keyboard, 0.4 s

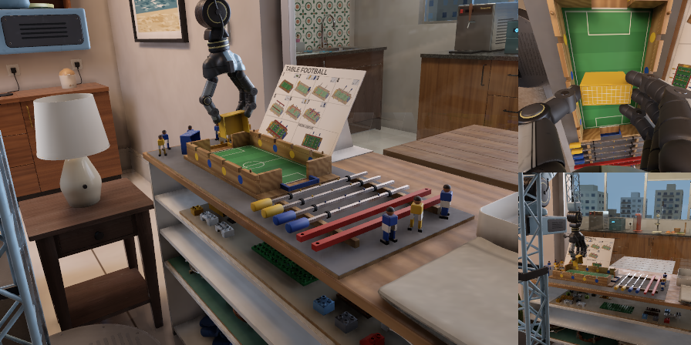R -96 241 1263, 10 99 6, 88 -12 47, 76, tips 0 -48 176, 30 40 178, 0 52 178, -30 38 177. Base. Camera 420, -2 32 95, 100 6 0

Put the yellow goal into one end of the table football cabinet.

> a41 f5 w93 l1 x15 middle 0 -2 -1
